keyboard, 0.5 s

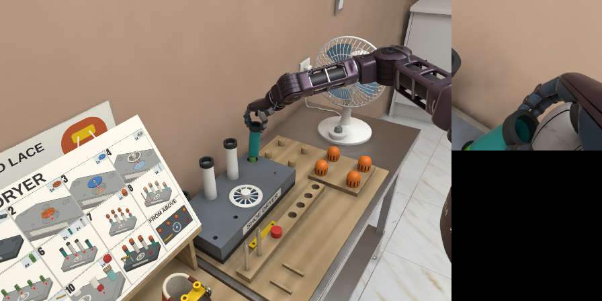R 49 580 958, -11 99 10, -71 -15 69, 35, tips 12 15 104, 20 63 105, 5 63 105, -9 36 47, -18 35 42. Base. Camera 794, -4 57 82, 100 8 0

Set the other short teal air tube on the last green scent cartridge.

> a2 f6 s3 j1 x15
